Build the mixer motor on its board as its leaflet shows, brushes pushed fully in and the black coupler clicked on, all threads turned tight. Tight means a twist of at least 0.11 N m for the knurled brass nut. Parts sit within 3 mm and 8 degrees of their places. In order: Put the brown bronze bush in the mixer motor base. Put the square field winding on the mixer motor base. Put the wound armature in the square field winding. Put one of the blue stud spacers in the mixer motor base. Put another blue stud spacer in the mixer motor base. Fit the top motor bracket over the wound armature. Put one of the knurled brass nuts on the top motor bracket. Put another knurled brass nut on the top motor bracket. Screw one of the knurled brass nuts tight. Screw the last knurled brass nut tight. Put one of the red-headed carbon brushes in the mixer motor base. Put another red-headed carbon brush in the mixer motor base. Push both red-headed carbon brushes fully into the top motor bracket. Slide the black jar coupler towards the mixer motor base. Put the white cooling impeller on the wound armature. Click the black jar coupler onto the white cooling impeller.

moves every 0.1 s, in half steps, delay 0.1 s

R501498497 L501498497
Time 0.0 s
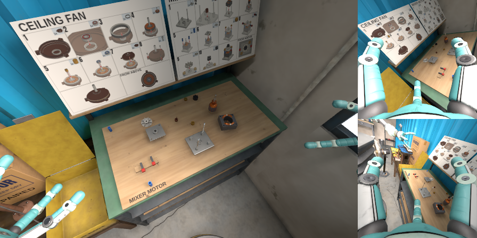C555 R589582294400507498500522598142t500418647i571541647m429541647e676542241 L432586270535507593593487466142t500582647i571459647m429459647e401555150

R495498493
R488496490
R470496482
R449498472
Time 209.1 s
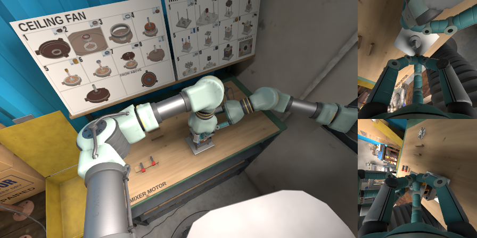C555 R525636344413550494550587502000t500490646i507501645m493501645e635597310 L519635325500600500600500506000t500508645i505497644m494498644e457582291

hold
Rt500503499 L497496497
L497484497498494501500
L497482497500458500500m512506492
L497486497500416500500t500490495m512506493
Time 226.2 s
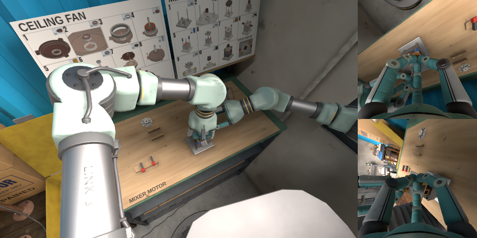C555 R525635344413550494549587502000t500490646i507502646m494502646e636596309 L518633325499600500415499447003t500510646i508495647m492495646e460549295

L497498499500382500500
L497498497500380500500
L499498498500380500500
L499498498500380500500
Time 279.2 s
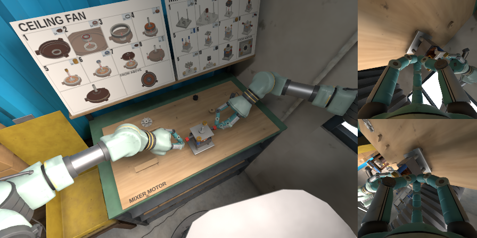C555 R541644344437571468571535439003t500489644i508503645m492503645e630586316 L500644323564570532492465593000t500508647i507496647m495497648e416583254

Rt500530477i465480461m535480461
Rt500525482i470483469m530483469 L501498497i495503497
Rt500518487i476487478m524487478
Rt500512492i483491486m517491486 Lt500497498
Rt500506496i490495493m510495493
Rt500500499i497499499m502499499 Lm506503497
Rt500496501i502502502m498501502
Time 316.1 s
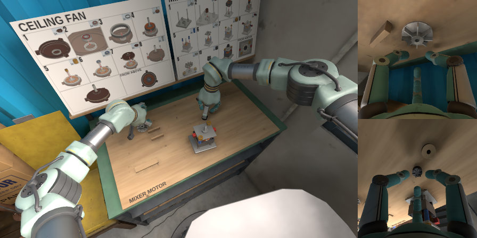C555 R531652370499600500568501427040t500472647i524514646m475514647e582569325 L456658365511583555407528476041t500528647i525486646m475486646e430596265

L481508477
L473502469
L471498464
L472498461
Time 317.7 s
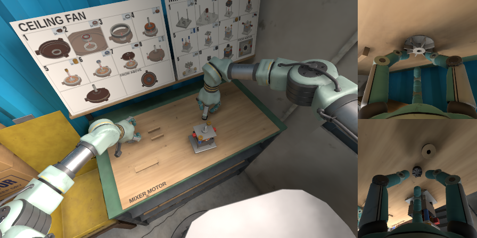C555 R531652370500600500569501427040t500472647i524514646m475514647e581569325 L445661347510583555407528475040t500528647i525486646m476486646e418596249

L503470501496502501500t500513500i509494500m490494500e497478516
L503456503488506507500i510494500m490494500
L503452501478512510500
L502454495471518515500
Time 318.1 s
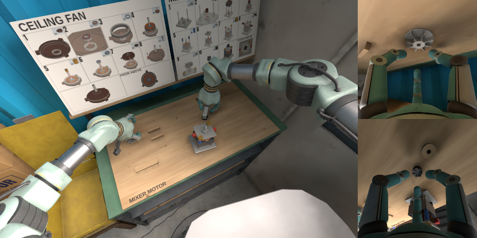C555 R531652370500600500569501427040t500472647i524514646m475514647e581569325 L445657348510584553407526476058t500538647i531482646m469482646e418593251

L499460485468520517500
L495470476463522516500
L494480472463522514500
L495494474462522512500
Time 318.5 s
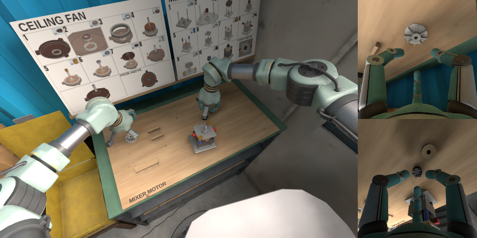C555 R531652370500600500569501427040t500472647i524514646m475514647e581569325 L445650345506594534402512484065t500541647i535480646m465480646e419585258

L497504480464522512500
L499512487467520510500
L502514495473518508500
L504512499481514505500
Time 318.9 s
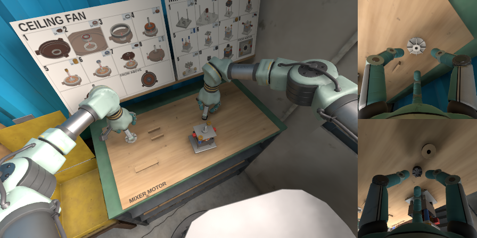C555 R531652370500600500569501427040t500472647i524514646m475514647e581569325 L443651341502599511400503496065t500541647i535480646m465480646e424581267

L504508499486508503500
L501502497493504503500
L501498497
hold
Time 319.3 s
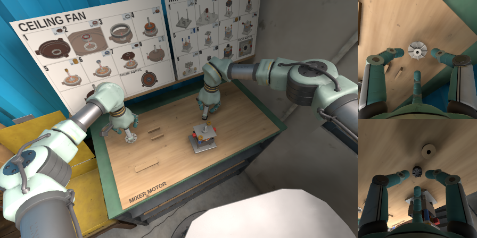C555 R531652370500600500569501427040t500472647i524514646m475514647e582569325 L443653341500600500400500503065t500541647i535480646m465480646e429581272

hold
L503504497502502499500
L501510497500504500500
L500524496500508500500
L500532496500510500500
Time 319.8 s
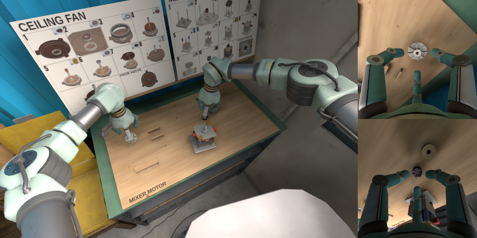C555 R531652370500600500569501427040t500472647i524514646m475514647e582569325 L443655341500600500400500504065t500541647i535480646m465480646e429582272

L502538495
L503534497
L501524497
L501514497
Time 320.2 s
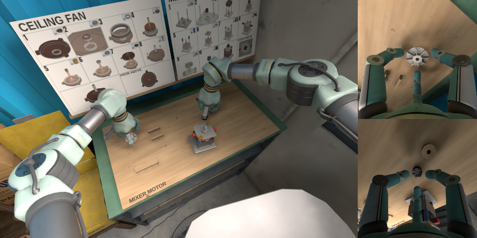C555 R531652370500600500569501427040t500472647i524514646m475514647e581569325 L443662340500600500400500509065t500541647i535480646m465480646e431586272

hold
hold
hold
Lt500496500i497501501m503502501
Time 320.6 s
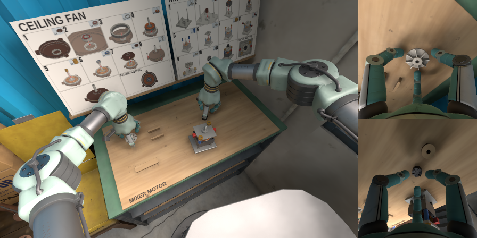C555 R531652370500600500569501427040t500472647i524514646m475514647e581569325 L443663340500600500400500509065t500541647i535480646m465480646e432587272

Lt500488500i490505501m510506501
Lt500488500m510506500
Lt500489500i489506500m511506500
Lt500495500i495503500m506503500
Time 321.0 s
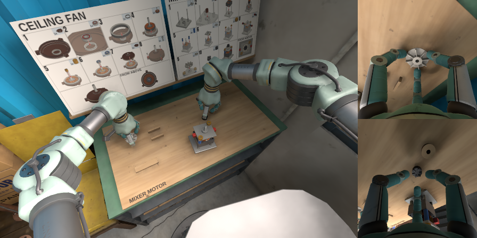C555 R531652370500600500569501427040t500472647i524514646m475514647e581569325 L443663340501600500400501509048t500530647i529483647m473484647e432587272

Lt500499499i498501499m502501499
Lt500495498i493504497m508505497
Lt500490496i486508494m514509493
L500504496t500486495i483510493m518511492
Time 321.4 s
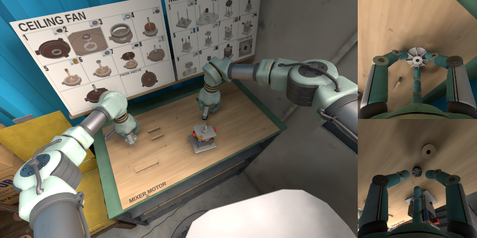C555 R531652370500600500569501427040t500472647i524514646m475514647e581569325 L443663341500600500400500509040t500527646i525485646m476485647e432587272

hold
hold
L502492495500502500500
L505480492
L521456483500508500500
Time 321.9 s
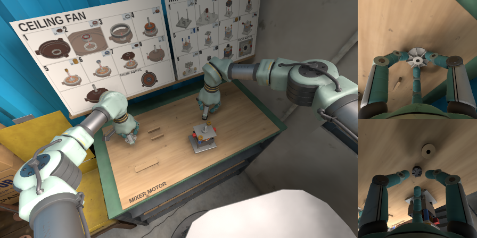C555 R531652370500600500569501427040t500472647i524514646m475514647e581569325 L443663340500600500400500509038t500527646i524485646m478486646e432587272

L543438477500512500500
L576432480500516500500
L601438485500518500500
L619444491500518500500
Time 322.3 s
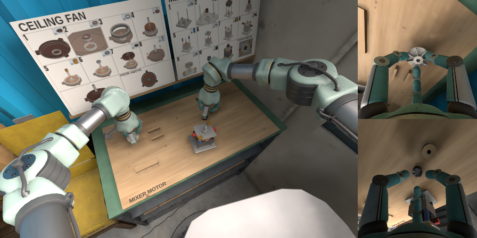C555 R531652370500600500569500427040t500472647i524514646m475514647e582569325 L450654337500600501401500516038t500528646i523485646m478486646e428582271

L622448494500518500500
L622448494499518498500
L619448493499520498500
L619446493500520500500
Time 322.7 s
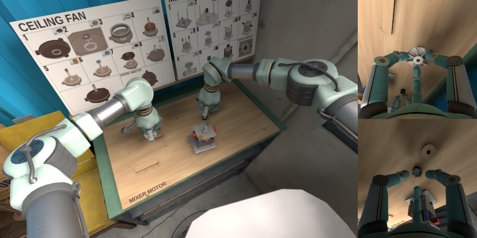C555 R531652370500600500569501427040t500472647i524514646m475514647e581569325 L472644336500600501404500527038t500528646i523485646m478486646e433578277

L619446493500520500500
L621448493500518500500
L619448493500518500500
L619448493500518500500
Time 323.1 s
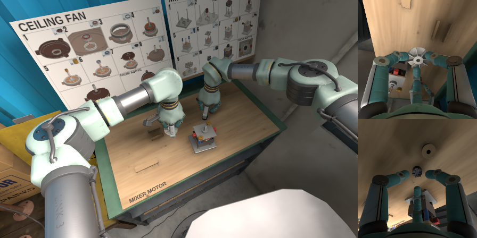C555 R531652370500600500569501427040t500472647i524514646m475514647e581569325 L494635335500600501408500539038t500528646i523485646m478486646e443572286

L619448493499518498500
L613456494499518498500
L599466495500518500500
L564492495500516500500
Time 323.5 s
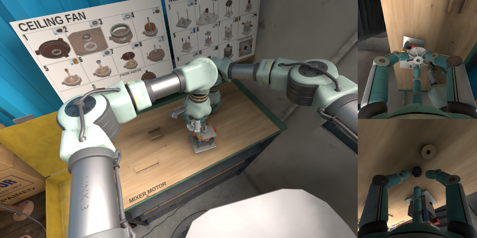C555 R531652370500600500569501427040t500472647i524514646m475514647e581569325 L517626334501600501413500550038t500528646i523485646m478486646e458565294

L533512496500514500500
L507518497
L499508498
hold
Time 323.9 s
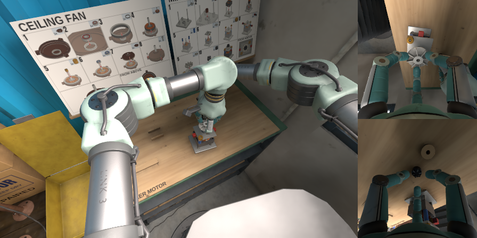C555 R531652370499600500569501427040t500472647i524514646m475514647e581569325 L526627334500600500418500557038t500528646i523485646m478486646e465565297

hold
hold
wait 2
L499498496
L497498497
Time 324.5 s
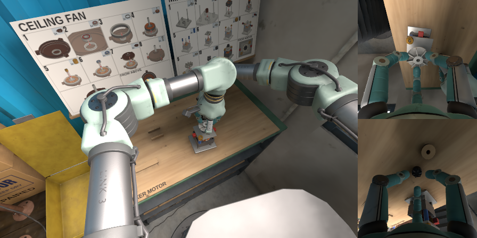C555 R531652370499600500569501427040t500472647i524514646m475514647e582569325 L525627334500600500418500558038t500528646i523485646m478486646e465566297

hold
hold
hold
L502502499502500499500
L503508503
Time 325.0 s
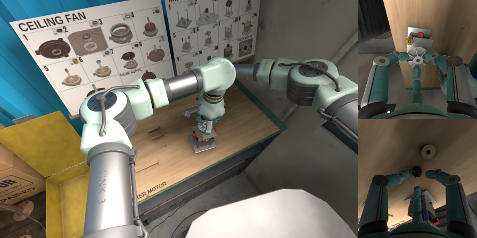C555 R531652370499600500569501427040t500472647i524514646m475514647e582569325 L525627334500600500418500558038t500528646i523485646m478486646e465566297

L503512501
L502512499
L501508497
L499508498
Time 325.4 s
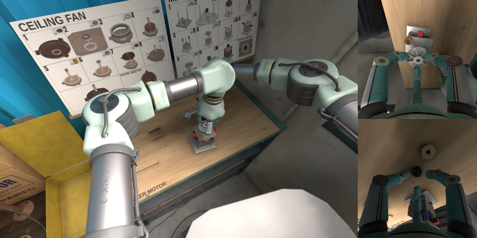C555 R531652370499600500569501427040t500472647i524514646m475514647e581569325 L526629335501600501418500558038t500528646i523485646m478486646e465568297

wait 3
Lt500488495i488509494m513509493
L499502496t500496498i496504498m504504498
L499500496t500506500i506499500m494498500
L499496496t500509500i509497501m490495501
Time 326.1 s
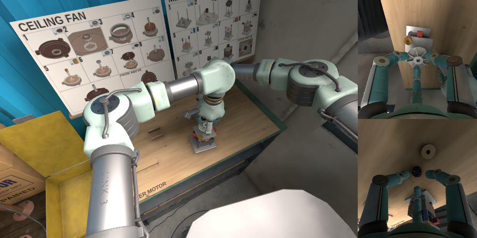C555 R531652370499600500569501427040t500472647i524514646m475514647e581569325 L526629335501600501418500558038t500528646i523485645m478486646e466568297

L499486496t500510501i511496502m489494502
L499476496m493496501
L497474499t500502500i502499500m498499500
L496480500498500501500
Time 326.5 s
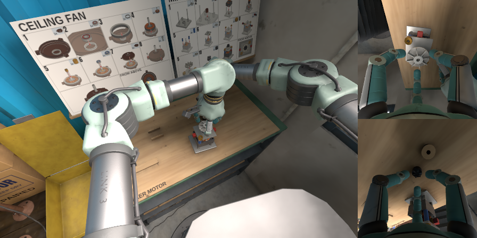C555 R531652370500600500569501427040t500472647i524514646m475514647e581569325 L525628335501600501418500558059t500537647i532482647m468481647e465567297

L496488500t500499500
hold
hold
hold
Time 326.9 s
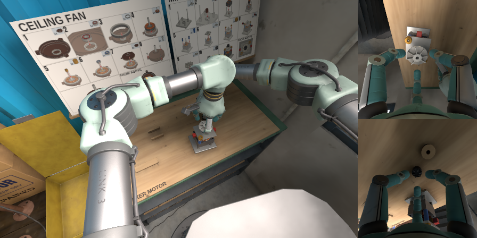C555 R531652370499600500569501427040t500472647i524514646m475514647e582569325 L525626335500600500418500558058t500537646i532482646m468481647e465565297

Lt500496500i497502500m503502500
Lt500495500i496502500m504503500
Lt500495500i496502500m504503500
Lt500495500i496502500m504503500
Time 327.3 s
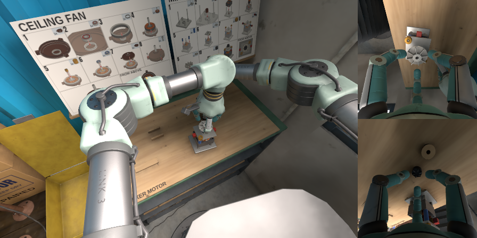C555 R531652370499600500569501427040t500472647i524514646m475514647e581569325 L525626335500600500418500558051t500533647i529483646m471483647e465565297

Lt500495500i496502500m504502500
Lt500495500i496502500m504502500
Lt500495500i496502500m504502500
Lt500495500i496502500m504502500
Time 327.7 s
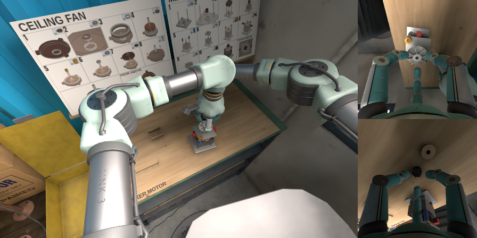C555 R531652370499600500569501427040t500472647i524514646m475514647e581569325 L525626335500600500418500558040t500527646i525486646m475486647e465565297

Lt500495500i496502500m504502500
Lt500495500i496502500m504503500
Lt500495500i496502500m504503500
Lt500495500i496502500m504503500
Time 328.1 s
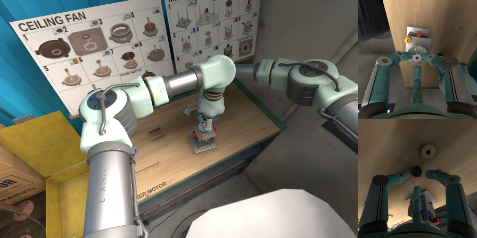C555 R531652370499600500569501427040t500472647i524514646m475514647e581569325 L525626335500600500418500558029t500520646i520488646m480489647e465565297

Lt500495500i496502500m505502500
Lt500495500i496503500m505502500
Lt500495500i496503500m505502500
Lt500495500i496503500m505503500
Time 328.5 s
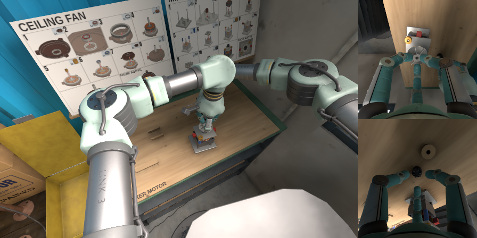C555 R531652370499600500569501427040t500472647i524514646m475514647e581569325 L525626335500600500418500558017t500514647i516491646m485491647e465565297

Li496502500m505503500
Li496502500m504503500
Li496502500
Lt500496498i495503497m505503497
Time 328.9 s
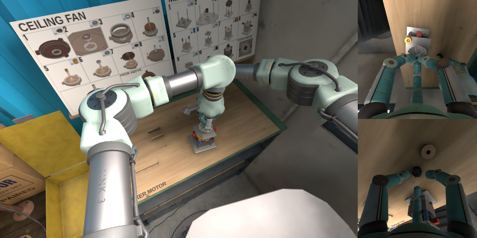C555 R531652370499600500569501427040t500472647i524514646m475514647e581569325 L525626335500600500418500558007t500510647i511493647m490494647e465565297

Lt500501500i498501500m501500500
Lt500501500
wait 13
L501500497
L501502497
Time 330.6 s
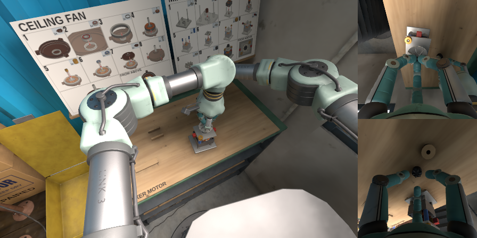C555 R531652370499600500569501427040t500472647i524514646m475514647e581569325 L525626335500600500418500558004t500510646i509495647m492495647e465565297

L501506497
L499510496
L499514496
L499520496
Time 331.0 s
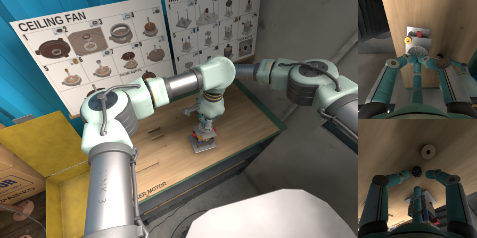C555 R531652370499600500569501427040t500472647i524514646m475514647e581569325 L525627335501600500418500558004t500510646i509495646m492495646e465566297

L499526496
L499528496m498499501
L497528499
L497528499m497498501
